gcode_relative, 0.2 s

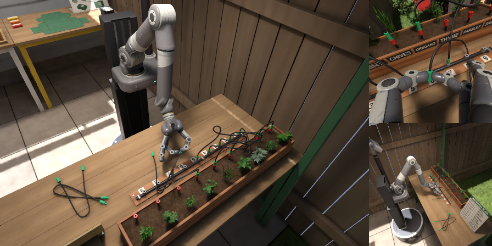R 636 -12 932, 81 -11 -58, -27 -94 -19, 4, tips 0 -16 159, 30 96 176, 0 12 160, -30 95 176. Base. Camera 1258 -405 1873, -59 39 -70, 52 85 4

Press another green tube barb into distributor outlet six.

G91 G1 X18.6 Y1.8 Z-8.0 A-5.4 B-8.7 C1.3 S0.0
